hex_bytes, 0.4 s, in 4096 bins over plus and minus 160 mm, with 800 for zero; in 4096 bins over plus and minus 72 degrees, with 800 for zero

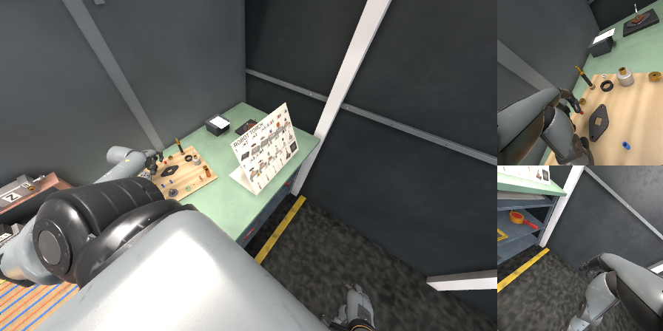R 308 713 -16, 0 100 1, 64 -1 77, 96, tips 17 -13 122, 29 106 123, 6 107 125, -18 107 121. L -449 647 507, 1 100 1, 6 1 -100, 29, tips 18 -15 108, 27 -77 109, 6 -44 75, -13 -40 66. Base. Head 40 52. Camera 1547, 0 78 62, 100 0 0

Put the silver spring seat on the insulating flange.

80080080080080080000080080080080080080080080080080080080060D7F88417FC7EB44EB40800800800800800800800800800800800800800800800800800
